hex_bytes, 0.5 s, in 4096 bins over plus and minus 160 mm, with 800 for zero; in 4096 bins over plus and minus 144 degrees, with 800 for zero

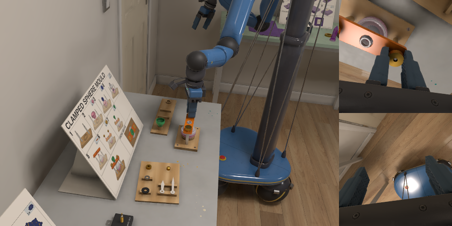R 222 650 1987, -30 95 5, 70 19 69, 94. L 131 725 1147, 0 100 0, -13 0 99, 24. Base. Camera 1623, 3 54 84, 100 -6 0

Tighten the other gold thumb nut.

8008008008008008000007FE7F58028017FEB51CE7800800800
